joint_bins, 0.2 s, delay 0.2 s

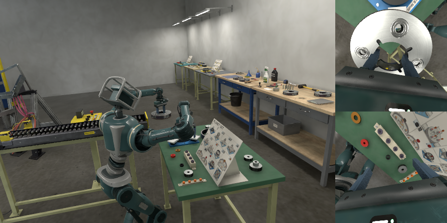R joints 145 68 -121 121 -63 99 19, 340 -298 214, 0 0 -100, 51 -86 0, 110. L joints 121 31 -119 67 -61 91 -63, 562 249 207, 0 0 -100, -100 2 0, 59. Torso joints 353. Base. Camera -622 -1321 819, 60 75 -29, 76 -64 -8

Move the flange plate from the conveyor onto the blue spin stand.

128 128 128 128 128 128 128 255 121 105 132 114 131 126 151 168 128 128 128 128
